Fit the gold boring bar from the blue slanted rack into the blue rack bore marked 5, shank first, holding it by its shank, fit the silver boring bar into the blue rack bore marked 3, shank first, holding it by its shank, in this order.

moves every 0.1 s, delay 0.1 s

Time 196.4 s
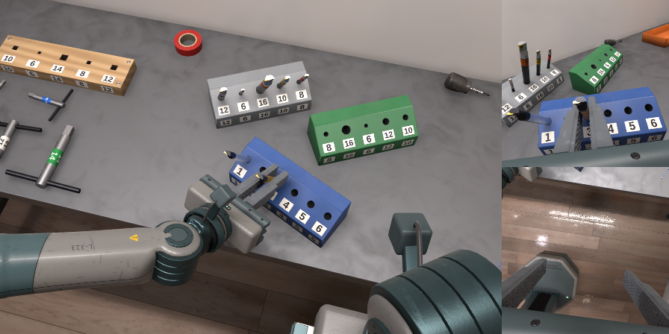C561 R527641265500600500597500475128e553596187 L511696357557543570577500437011e395643285

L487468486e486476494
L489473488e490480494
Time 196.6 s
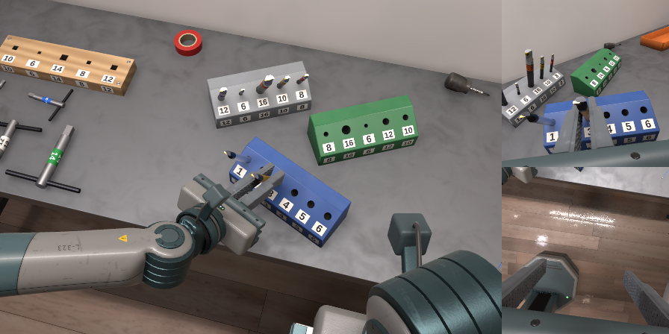C561 R527641265500600500597500475128e553596187 L509691354557543570577500437011e392639284

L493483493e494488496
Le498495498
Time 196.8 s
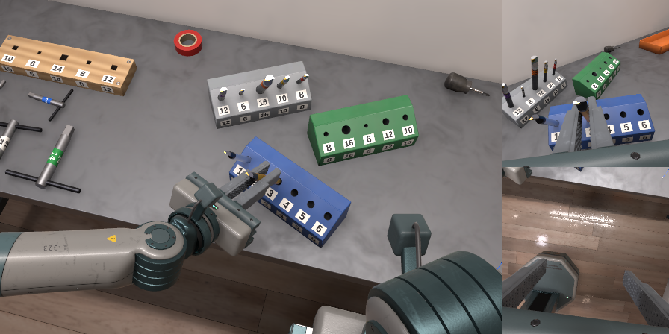C561 R527641265500600500597500475128e553596186 L507687352557543570577500437011e390635283

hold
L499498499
